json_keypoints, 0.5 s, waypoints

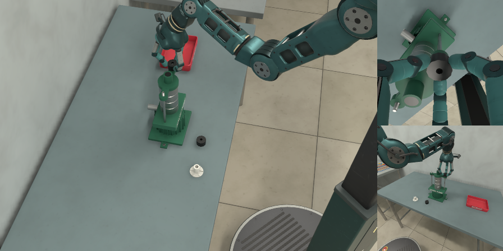R 566 174 254, 0 0 -100, -61 -79 0, 27, tips 0 -23 151, 18 10 151, -19 11 152. Base. Camera -356 781 1363, 49 -36 -79, -59 -81 0
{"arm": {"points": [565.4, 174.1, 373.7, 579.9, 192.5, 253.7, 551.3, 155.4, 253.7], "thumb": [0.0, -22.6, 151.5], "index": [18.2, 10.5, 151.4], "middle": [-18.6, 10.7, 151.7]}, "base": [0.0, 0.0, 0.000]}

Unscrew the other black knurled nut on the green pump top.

{"arm": {"points": [565.5, 174.9, 374.9, 559.8, 188.1, 254.8, 572.4, 161.1, 255.0], "thumb": [0.0, 4.2, 135.9], "index": [-14.2, -8.7, 126.6], "middle": [14.1, -8.6, 126.8]}, "base": [0.0, 0.0, -0.001]}
